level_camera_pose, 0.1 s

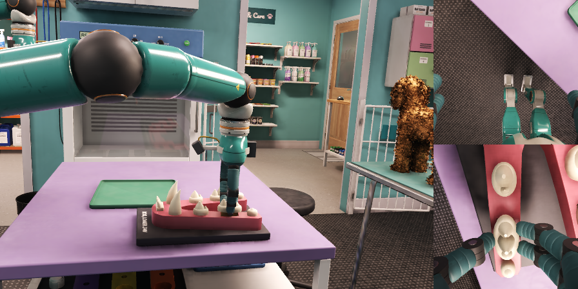R 39 262 745, -1 100 1, -4 -1 100, 20, tips 0 -19 145, 12 18 146, -12 18 147. L -536 65 1073, 0 100 0, 78 0 -62, 126, tips 0 75 145, 12 -74 147, -12 -74 147. Camera 332, 1 18 98, 100 -4 0
R510565436499600501496499600020t500500500i500500500m500500500 L366516518500600500578500438126t500500500i500500500m500500500

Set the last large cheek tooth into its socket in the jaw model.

R510567436499600501496499600005t500513495i500490497m500489496
